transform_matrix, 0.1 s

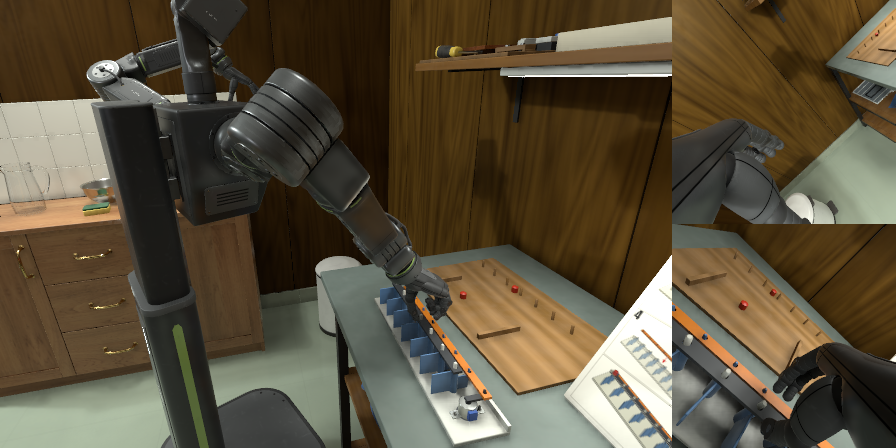R 275 -450 875, 1 1 -100, 93 -37 1, 25, tips 13 21 104, 19 58 105, 5 59 105, -8 34 55, -18 33 49. L 291 359 1231, 0 0 -100, -90 43 0, 81, tips 13 10 103, 18 -89 104, 3 -90 105, -11 -90 102, -24 -88 86. Camera -208 -868 1310, 52 77 -36, 82 -58 -4
right matrix: 0.366 0.931 0.012 0.275 0.931 -0.366 0.010 -0.450 0.013 0.007 -1.000 0.875; gripper: 0.025; thumb: 0.013 0.021 0.104; index: 0.019 0.058 0.105; middle: 0.005 0.059 0.105; ring: -0.008 0.034 0.055; little: -0.018 0.033 0.049
left matrix: -0.428 -0.904 -0.002 0.291 -0.904 0.428 -0.004 0.359 0.005 0.000 -1.000 1.231; gripper: 0.081; thumb: 0.013 0.010 0.103; index: 0.018 -0.089 0.104; middle: 0.003 -0.090 0.105; ring: -0.011 -0.090 0.102; little: -0.024 -0.088 0.086

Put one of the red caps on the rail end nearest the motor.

right matrix: 0.391 0.921 0.012 0.320 0.920 -0.391 0.009 -0.450 0.013 0.008 -1.000 0.892; gripper: 0.028; thumb: 0.012 0.019 0.104; index: 0.019 0.060 0.105; ring: -0.008 0.034 0.056; little: -0.018 0.032 0.050
left matrix: -0.427 -0.904 -0.003 0.290 -0.904 0.427 -0.005 0.360 0.006 0.001 -1.000 1.231
